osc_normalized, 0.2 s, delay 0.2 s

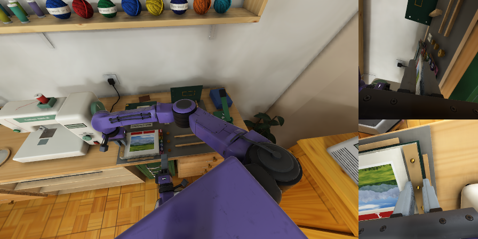R 517 81 817, 0 0 -100, 40 92 0, 20. L 325 -80 823, 92 -40 0, -4 -8 -100, 14. Base. Head -31 54. Camera 113 -38 1425, 50 -31 -81, -52 -85 0

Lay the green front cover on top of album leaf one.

[0.001, 0.001, 0.003, 0.000, 0.000, 0.004, 0.25, 0.000, 0.000, 0.000, 0.000, 0.000, 0.000, 0.71, 0.000, 0.000, 0.000, 0.000, 0.000]
